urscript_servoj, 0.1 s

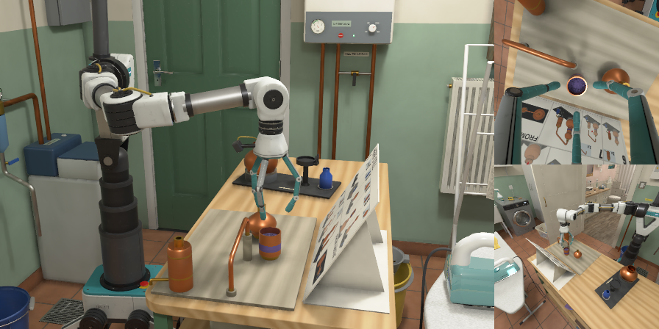R joints 90 66 -78 76 86 -99 -60, 591 -581 966, 0 0 -100, 34 94 0, 77, tips 0 -45 200, 39 23 200, -39 23 200. Torso joints 325. Base. Camera 624 -1845 1522, -7 94 -33, 100 7 -1
servoj([1.5720, 1.1461, -1.3607, 1.3350, 1.5005, -1.7210, -1.0388])
rq_move(142)
set_thumb([0.000, -0.045, 0.200])
set_index([0.039, 0.023, 0.200])
set_middle([-0.039, 0.023, 0.200])
set_torso([0.325])
set_base([0.000, 0.000, 0.0000])

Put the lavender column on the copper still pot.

servoj([1.5766, 1.1454, -1.3585, 1.3349, 1.5007, -1.7277, -1.0383])
